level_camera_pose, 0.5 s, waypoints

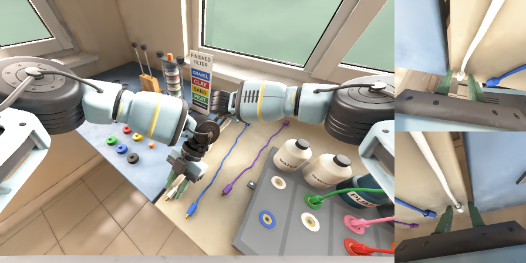R 169 419 476, 43 73 53, -77 0 63, 35. L -72 418 139, -43 73 -53, 78 0 -63, 35. Base. Head 0 48. Camera 435, 0 74 67, 100 0 0
R542605369543573553423500563035 L482605285457573447578500437035 B500500500 E500500

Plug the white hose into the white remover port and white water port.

R542606369543573553422500563000 L482605285457573447577500436000
